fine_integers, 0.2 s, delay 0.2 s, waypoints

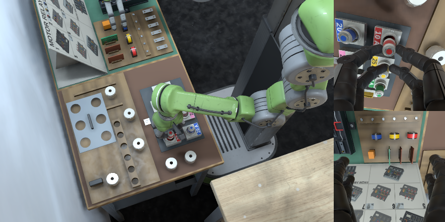R 415 -330 208, 0 0 -100, 0 100 0, 126, tips 18 -74 147, 18 74 147, -18 74 147, -18 -74 147. L 366 103 77, 0 0 -100, 99 17 0, 17, tips 19 16 147, 18 -17 147, -18 -11 144, -18 7 144. Base. Camera 513 488 1261, -13 -35 -93, -94 33 1
41474,-33041,20841,3,31379,-54,12610,1842,-7385,14667,1842,7366,14673,-1842,7366,14673,-1842,-7366,14673,36627,10296,7667,-20229,-24007,-33,1699,1856,1583,14691,1842,-1716,14675,-1842,-1052,14426,-1842,703,14391,0,0,0

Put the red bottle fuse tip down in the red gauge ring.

41525,-33071,20835,1,31422,1,12610,1842,-7381,14669,1842,7362,14675,-1842,7362,14674,-1842,-7362,14674,36627,10296,7467,-20156,-24037,29,250,1856,978,14485,1842,-751,14388,-1842,-957,14388,-1842,612,14352,-75,46,2
